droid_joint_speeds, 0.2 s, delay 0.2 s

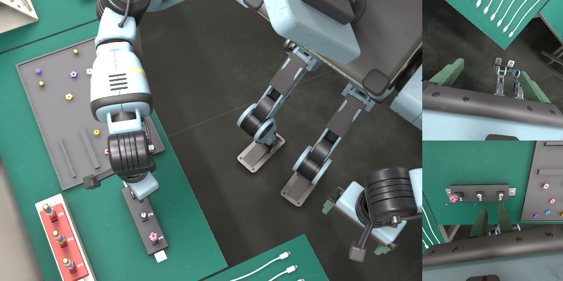R joints 136 19 -108 73 -73 82 -117, 608 -117 918, 1 0 -100, -22 -97 0, 21. L joints 7 132 40 114 128 -82 45, 426 284 1056, 0 0 -100, 0 -100 0, 110. Torso joints 351. Base. Camera 833 216 2099, -32 -22 -92, -64 76 4

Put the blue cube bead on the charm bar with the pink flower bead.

[0.08, 0.60, -0.14, 0.67, -0.13, -0.12, -0.63, 0.81, 0.00, 0.00, 0.00, 0.00, 0.00, 0.00, 0.00, 0.00, 0.000, 0.000, 0.000, 0.00]
